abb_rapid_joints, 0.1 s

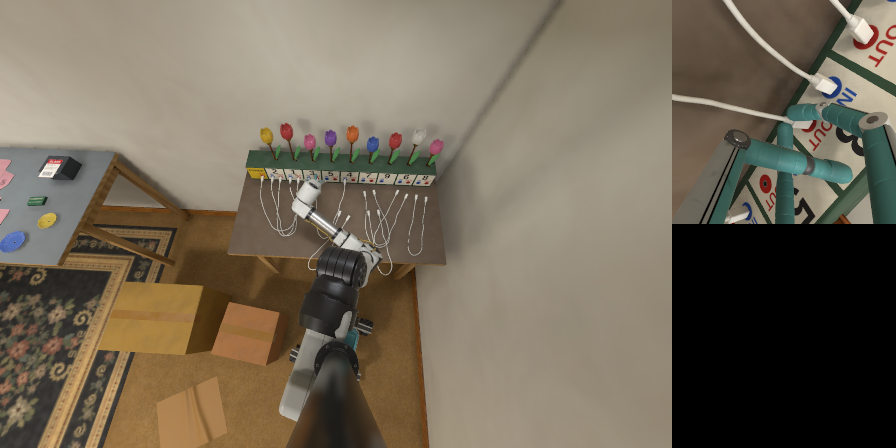R joints -15 22 28 108 -6 -80 57, 310 -715 890, 17 -62 -77, 19 -74 64, 36, tips 0 54 154, 9 5 199, -8 6 199. Torso joints 489. Base. Head -72 66. Camera -8 -67 1991, 12 -38 -92, -95 -31 0
MoveAbsJ [-15.5,21.7,28.2,108.4,-6.4,-79.8,56.7], vmax, fine, tool0;
g_MoveTo 36.2;
Set_thumb [0.0,53.7,154.5];
Set_index [9.3,4.6,198.6];
Set_middle [-7.6,5.6,198.8];
Set_torso [489.3];
Set_base [0.0,0.0,0.0];
Set_head [-72.2,66.0];

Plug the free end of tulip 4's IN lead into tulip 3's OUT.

MoveAbsJ [-15.6,21.6,28.1,108.7,-6.5,-80.0,56.7], vmax, fine, tool0;
g_MoveTo 21.1;
Set_thumb [0.0,52.9,154.0];
Set_index [9.3,6.1,196.6];
Set_middle [-7.6,7.6,196.7];
